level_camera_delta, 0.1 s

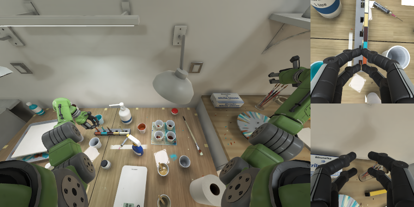R 700 334 513, 36 50 79, 88 -47 -10, 22, tips 18 -19 146, 18 19 146, -18 19 146, -18 -19 146. L -456 701 401, 43 90 -3, 2 -5 -100, 0, tips 18 5 146, 18 -8 146, -18 -9 147, -18 6 147. Base. Head 0 48. Camera 830, 0 74 67, 100 0 0

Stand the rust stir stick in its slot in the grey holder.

R500500500500500500499t500500500i500500500m500500500r500500500 L500500500500500500508t500510500i500493500m500495499r500507499 B500500500
